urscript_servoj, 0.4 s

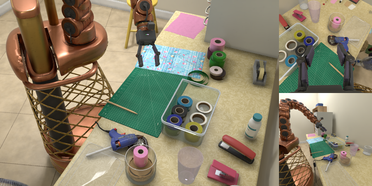R joints 45 4 -25 36 -19 2 -93, 234 -451 1026, -18 -78 -60, -98 13 13, 56. Torso joints 589. Camera -153 -1321 1770, 27 67 -69, 93 -37 0
servoj([0.7771, 0.0647, -0.4424, 0.6213, -0.3234, 0.0365, -1.6204])
rq_move(107)
set_torso([0.589])

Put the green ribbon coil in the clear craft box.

servoj([0.7268, 0.0833, -0.3929, 0.6172, -0.4421, -0.0478, -1.6991])
